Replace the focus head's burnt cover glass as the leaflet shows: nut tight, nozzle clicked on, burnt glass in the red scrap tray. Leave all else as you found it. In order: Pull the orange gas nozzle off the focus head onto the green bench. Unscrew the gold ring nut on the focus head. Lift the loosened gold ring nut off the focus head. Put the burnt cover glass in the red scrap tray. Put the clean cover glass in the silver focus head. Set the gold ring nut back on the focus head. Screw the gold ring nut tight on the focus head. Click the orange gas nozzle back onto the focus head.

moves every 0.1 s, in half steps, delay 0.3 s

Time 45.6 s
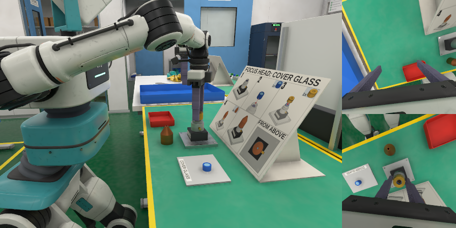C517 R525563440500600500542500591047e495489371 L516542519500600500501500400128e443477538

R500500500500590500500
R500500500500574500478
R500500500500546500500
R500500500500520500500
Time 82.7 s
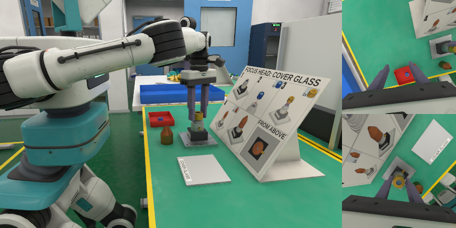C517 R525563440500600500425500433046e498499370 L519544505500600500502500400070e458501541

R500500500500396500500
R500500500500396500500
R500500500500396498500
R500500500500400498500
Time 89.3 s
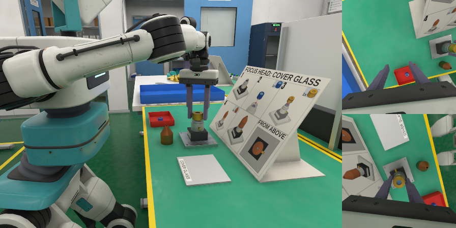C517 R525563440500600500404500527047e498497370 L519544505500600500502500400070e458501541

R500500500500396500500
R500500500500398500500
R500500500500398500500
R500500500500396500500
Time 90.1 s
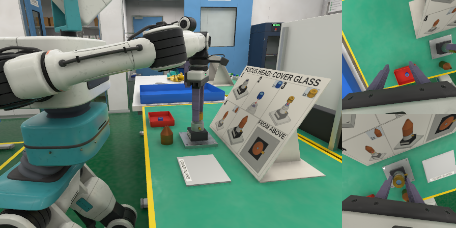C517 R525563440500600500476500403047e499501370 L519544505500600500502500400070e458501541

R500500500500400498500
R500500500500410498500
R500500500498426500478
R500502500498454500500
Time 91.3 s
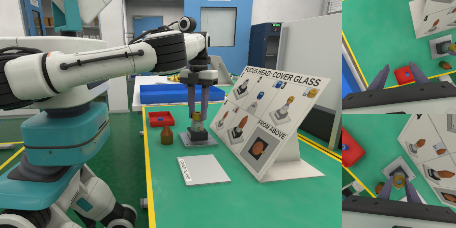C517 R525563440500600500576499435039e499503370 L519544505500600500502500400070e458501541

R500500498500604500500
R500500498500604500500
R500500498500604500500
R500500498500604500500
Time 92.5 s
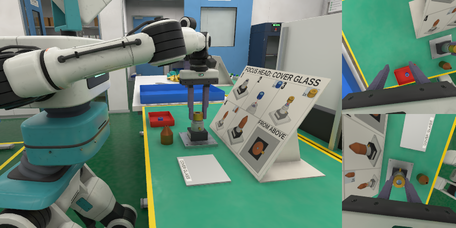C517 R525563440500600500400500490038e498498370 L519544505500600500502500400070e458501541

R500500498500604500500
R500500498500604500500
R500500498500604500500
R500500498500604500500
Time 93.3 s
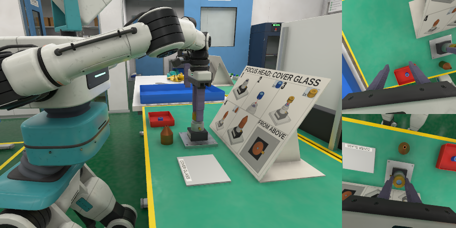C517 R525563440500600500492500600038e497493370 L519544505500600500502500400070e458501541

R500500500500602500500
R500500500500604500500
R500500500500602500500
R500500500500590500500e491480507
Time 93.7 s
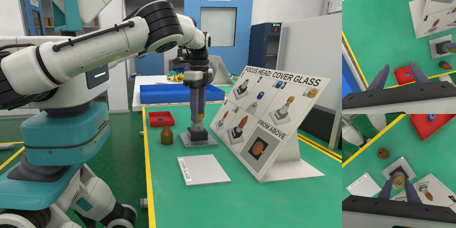C517 R525564440500600500565500576038e496491371 L519544505500600500502500400070e458501541

R500500500500574500514
R500500500500546500508
R500500500500520500500
R500500500500508500500
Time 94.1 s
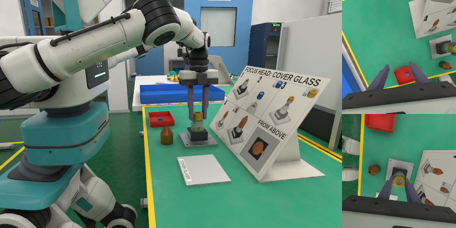C517 R525564440500600500599500514038e494487372 L519544505500600500502500400070e458501541

R500500500500502500500
hold
hold
hold
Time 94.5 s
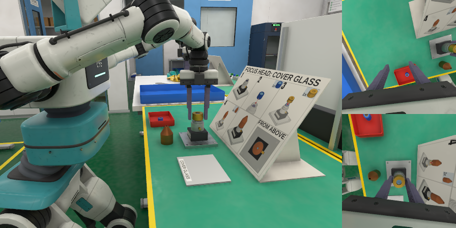C517 R525564440500600500600500497047e494486372 L519544505500600500502500400070e458501541

hold
R500500500500470500500
R500500500500438500500
R500500500500416500500
R500500500500404500500
R500500500500400500500
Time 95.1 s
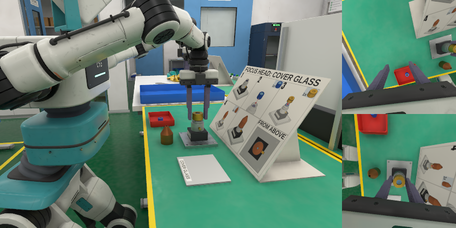C517 R525564440500600500599500514046e494486372 L519544505500600500502500400070e458501541

R500500500500400500500
R500500500500400500500
R500500500500398500500
R500500500500398498500
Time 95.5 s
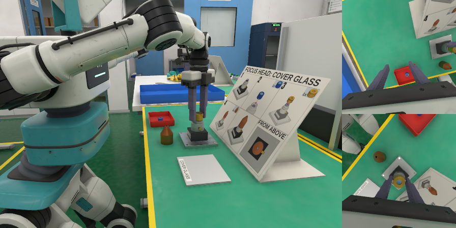C517 R525564440500600500565500576046e496489371 L519544505500600500502500400070e458501541

R500500500500400500500
R500500500500400500500
R500500500500398500500
R500502500500398500500
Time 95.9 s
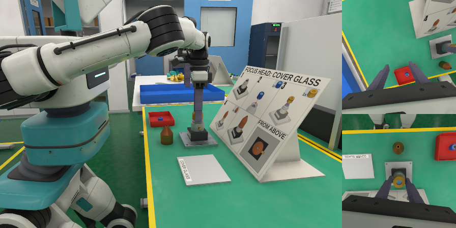C517 R525564440500600500492500600046e497493370 L519544505500600500502500400070e458501541

R500500500500400500500
R500500500500400500500
R500500500500400500500
R500500500500412500500
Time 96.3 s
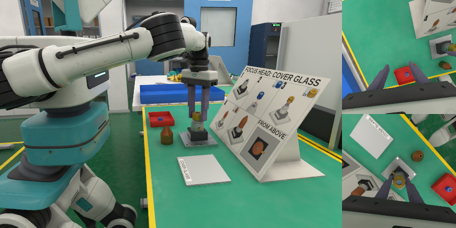C517 R525564440500600500425500566046e498496370 L519544505500600500502500400070e458501541

R500500500500428500478
R500500500500454500500
R500500500500480500500
R500500500500494500500
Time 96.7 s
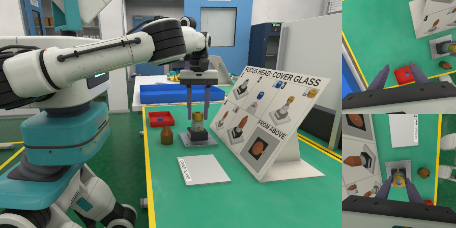C517 R525563440500600500400500501046e498498370 L519544505500600500502500400070e458501541

R500500500500504500500
R500500500500530500500
R500500500500560500500
R500500500500584500500
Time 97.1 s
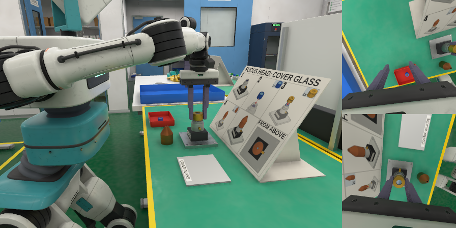C517 R525563440500600500401500486039e498498370 L519544505500600500502500400070e458501541

R500500500500598500500
R500502500500604500500e494484497
R500502500500604500500
R500500500500604500500
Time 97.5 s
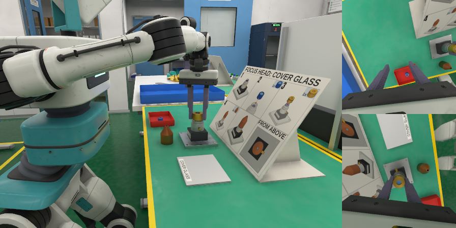C517 R525563440500600500407500536039e498497370 L519544505500600500502500400070e458501541

R500500500500604500500
R500500500500604500500
R500500500500600500500
R500500498500590500500
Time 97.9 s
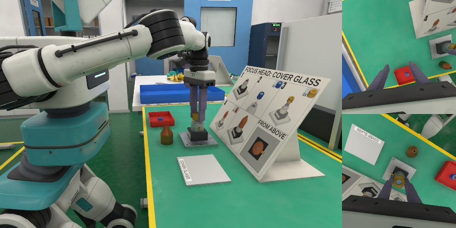C517 R525564440500600500461500592039e497494370 L519544505500600500502500400070e458501541

R500500498500578500500
R502500498500562500500
R500500498500552500500
R500500498500546500500
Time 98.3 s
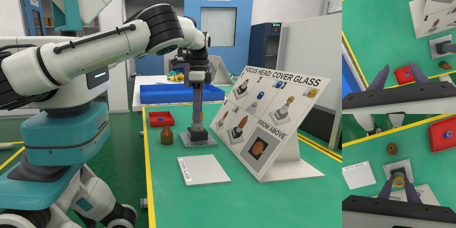C517 R525564440500600500531500595039e496492370 L519544505500600500502500400070e458501541

R500500498500540500500
R500500498500540500500
R500500498500540500500
R500500498500528500500
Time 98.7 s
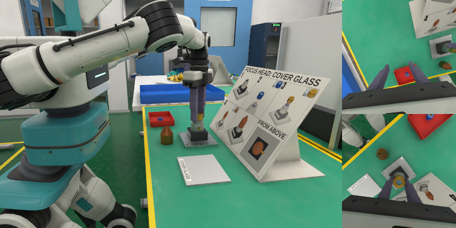C517 R525564440500600500563500578038e496490371 L519544505500600500502500400070e458501541

hold
hold
R500500498500504500531
hold
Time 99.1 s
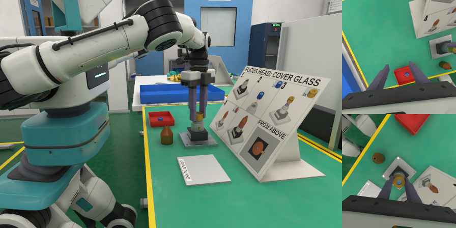C517 R525564440500600500576500564039e495490371 L519544505500600500502500400070e458501541

hold
hold
R500500502
hold
hold
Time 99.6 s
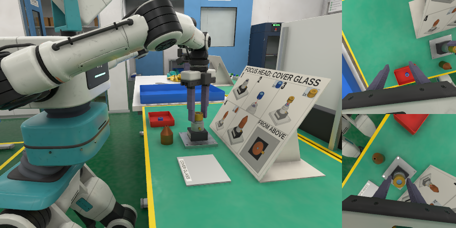C517 R525564440500600500577500563064e495490371 L519544505500600500502500400070e458501541

R500490500
R500478500
R496458499
R484446497
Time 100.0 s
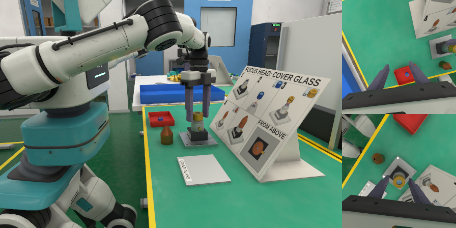C517 R525564440500600500578500563070e495490371 L519544505500600500502500400070e458501541

R454466494
R427496490
R415518488
R417530488e494480473
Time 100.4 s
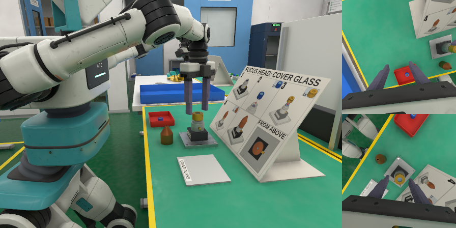C517 R523555440500600500578500563070e494485370 L519544505500600500502500400070e458501541

R429538490
R442538493
R461530493
R478520496
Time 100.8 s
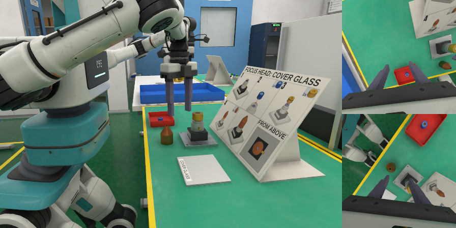C517 R506558437501600500578499563070e493480364 L519544505500600500502500400070e458501541

R490510498
hold
hold
hold
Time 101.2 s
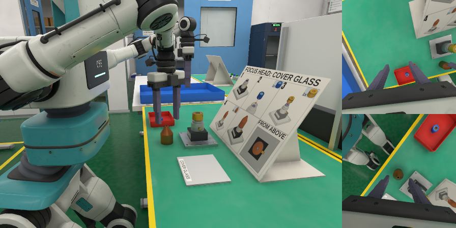C517 R497564436501600500578499563070e493480363 L519544505500600500502500400070e458501541

hold
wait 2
R500508500
R500522500
R498542500
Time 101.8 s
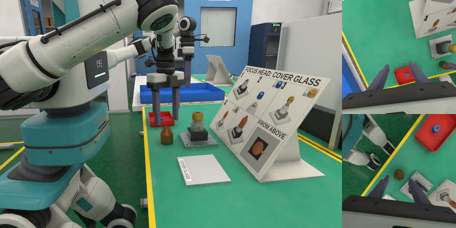C517 R497565436500600500578500563070e493480363 L519544505500600500502500400070e458501541

R498556500
R500560500
R500558500
R500542500
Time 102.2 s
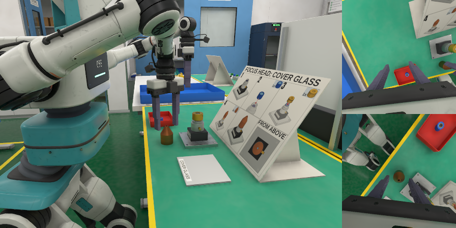C517 R496571436500600500578500563070e494482363 L519544505500600500502500400070e458501541

R500526500502500500462
R500512500
R500504500
hold
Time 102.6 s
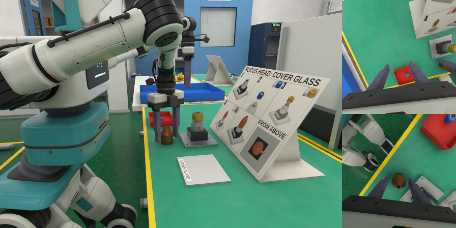C517 R496582436500600500578500563070e496487366 L519544505500600500502500400070e458501541

R500500500
hold
hold
hold
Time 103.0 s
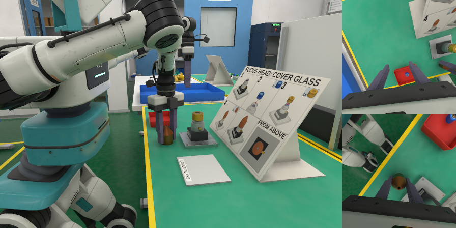C517 R496583436500600501578500563046e496488365 L519544505500600500502500400070e458501541

R500490500
R500476500
R500452500
R500428500
R504414501
R508410501
R528414505
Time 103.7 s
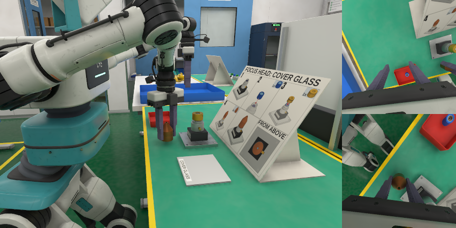C517 R496578436500600501578500563046e495486364 L519544505500600500502500400070e458501541

R551428508
R573454512
R587480512
R586496510
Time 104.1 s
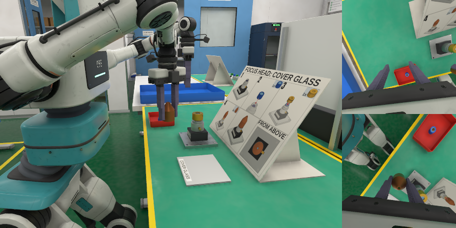C517 R499559436500600501578499563046e492478362 L519544505500600500502500400070e458501541

R575500510
R553500509
R532500505
R516500501
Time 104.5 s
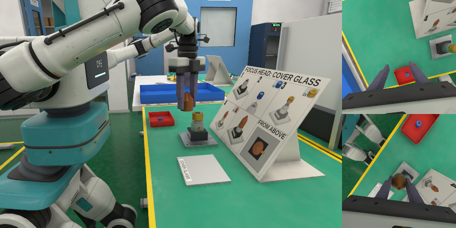C517 R517552439499600500578501563046e493482367 L519544505500600500502500400070e458501541

hold
R500500500
hold
hold
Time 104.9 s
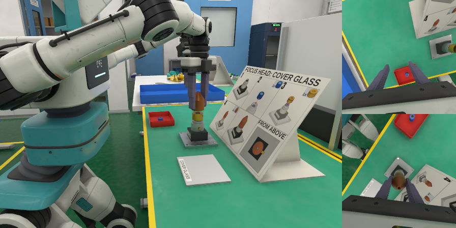C517 R525553440500600501578500563046e493485371 L519544505500600500502500400070e458501541

hold
hold
R500498502
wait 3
R498508500498500500500
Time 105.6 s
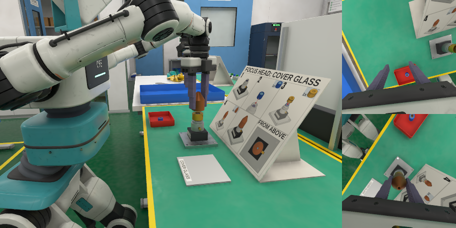C517 R525553440500600501578500563046e493485371 L519544505500600500502500400070e458501541

R498520498
R500526498
R500528498
R498532500
R500532500
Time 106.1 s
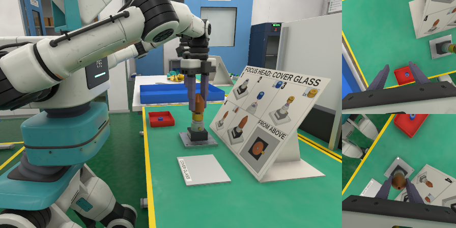C517 R525555440500600500578500563046e494485372 L519544505500600500502500400070e458501541

R500526500
R500522500
R498520500
R498522500
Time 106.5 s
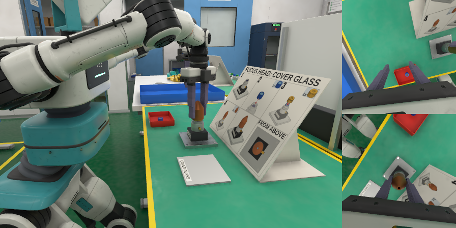C517 R525562440500600500578500563046e495488371 L519544505500600500502500400070e458501541

hold
R498514500
hold
hold
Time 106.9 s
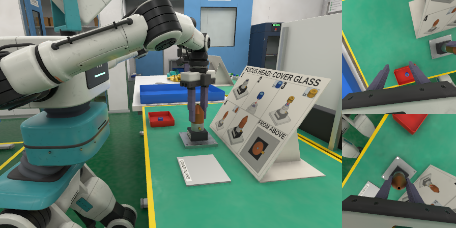C517 R525565440500600500578500563046e495490371 L519544505500600500502500400070e458501541

R498510500
R498504500
R498500500
R498496500
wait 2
R498496500498500500540
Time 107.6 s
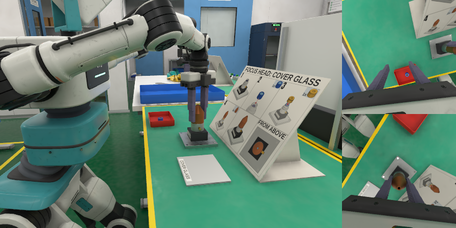C517 R525565440500600500578500563046e495490371 L519544505500600500502500400070e458501541

R498496500498500500540
R498496500500500500540
R498496500500500500540
R500498498500500500540
R502500500500500500524
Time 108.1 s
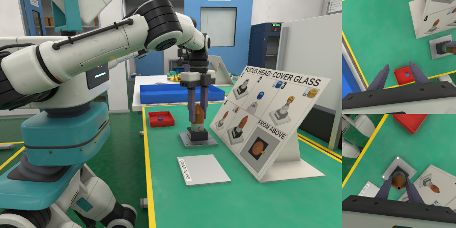C517 R525565440500600500578500563046e495489371 L519544505500600500502500400070e458501541

hold
hold
hold
hold
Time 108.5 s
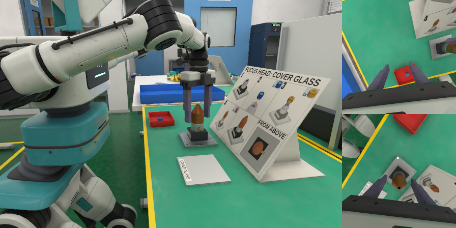C517 R525564440500600500578500563094e495489371 L519544505500600500502500400070e458501541

R500494500
R500482500
R500458500
R500430500
R493414491
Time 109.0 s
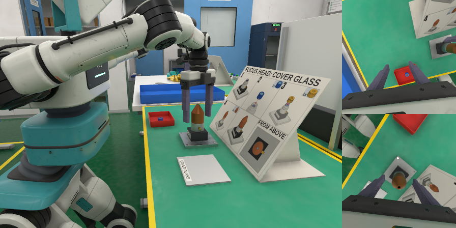C517 R525563440500600500578500563100e495489371 L519544505500600500502500400070e458501541

R481406479
R471412467
R465428456
R466448458
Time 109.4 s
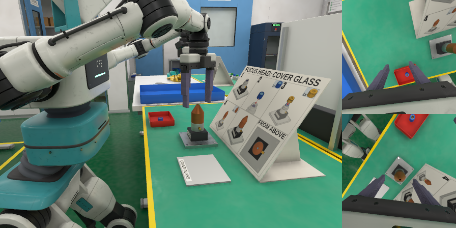C517 R524547439500600500578500563100e493483371 L519544505500600500502500400070e458501541

R475466469
R486484484
R495494493
hold
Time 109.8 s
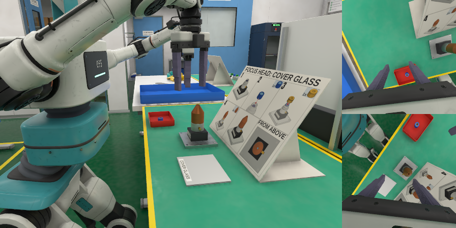C517 R517532430501600500578499563100e489473361 L519544505500600500502500400070e458501541

hold
hold
hold
hold
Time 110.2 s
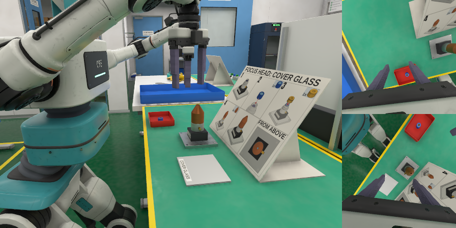C517 R516531429501600500578500563100e489472359 L519544505500600500502500400070e458501541

hold
hold
hold
hold
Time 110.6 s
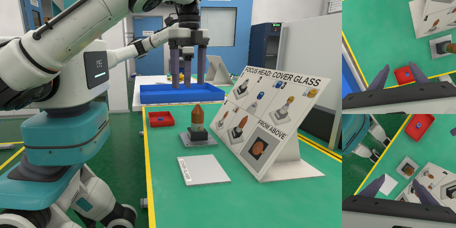C517 R516531429500600500578500563100e489472359 L519544505500600500502500400070e458501541

hold
hold
hold
hold
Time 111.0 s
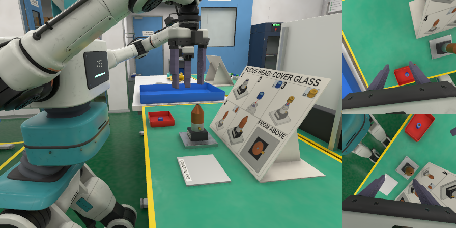C517 R516531429500600500578500563100e489472359 L519544505500600500502500400070e458501541

done
